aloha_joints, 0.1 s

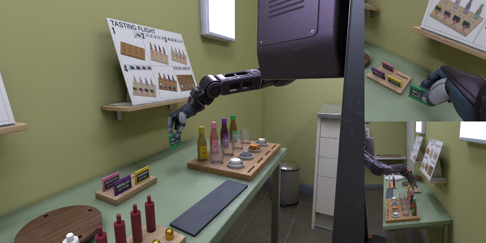R joints 63 26 -90 103 41 -46 70, 462 88 996, -17 36 -92, 90 44 1, 0, tips 12 32 104, 20 45 105, 5 45 105, -8 36 47, -18 35 43. Torso joints 813. Base. Camera -220 428 1178, 86 -47 -18, -49 -87 -4
[1.104, 0.460, -1.568, 1.794, 0.713, -0.803, 1.218, 0.00, 0.012, 0.032, 0.104, 0.020, 0.045, 0.105, 0.005, 0.045, 0.105, -0.008, 0.036, 0.047, -0.018, 0.035, 0.043, 0.813, 0.000, 0.000, 0.000]

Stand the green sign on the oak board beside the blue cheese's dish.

[1.121, 0.657, -1.572, 1.946, 0.774, -0.776, 1.160, 0.00, 0.014, 0.047, 0.098, 0.018, 0.036, 0.102, 0.004, 0.037, 0.101, -0.008, 0.036, 0.047, -0.018, 0.035, 0.043, 0.813, 0.000, 0.000, 0.000]
